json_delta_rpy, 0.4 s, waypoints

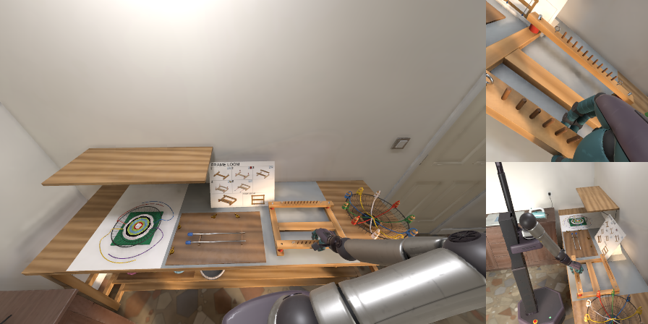R 352 -305 68, 2 -1 -100, 98 -18 2, 30, tips 15 23 124, 24 68 125, 6 68 124, -10 43 56, -22 42 51. Base. Camera 26 135 890, 78 -15 -60, -19 -98 0

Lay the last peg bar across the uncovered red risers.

{"arm": {"position": {"x": 0.6, "y": 0.2, "z": -10.1}, "grip": 0.16, "thumb": {"thumb_x": 4.0, "thumb_y": 33.6, "thumb_z": -12.1}, "index": {"index_x": -1.3, "index_y": -15.5, "index_z": -4.7}, "middle": {"middle_x": -0.6, "middle_y": -15.0, "middle_z": -5.8}, "ring": {"ring_x": -0.2, "ring_y": 0.2, "ring_z": -0.1}, "little": {"little_x": 0.4, "little_y": 0.0, "little_z": 0.0}}, "base": {"forward": -0.1, "left": 0.0, "turn_left": 0.0}}
